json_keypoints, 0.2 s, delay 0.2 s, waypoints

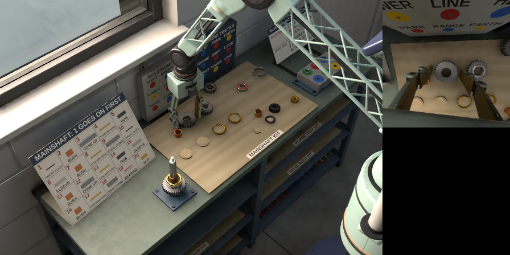R 835 198 44, 0 0 -100, -18 -98 0, 95. Camera -238 1136 1531, 50 -45 -74, -68 -73 -2
{"arm": {"points": [835.0, 198.2, 164.0, 845.6, 254.7, 44.1, 825.3, 141.9, 43.9]}}

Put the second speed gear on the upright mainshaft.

{"arm": {"points": [834.7, 198.6, 164.6, 842.7, 243.6, 44.6, 827.5, 153.3, 44.6]}}
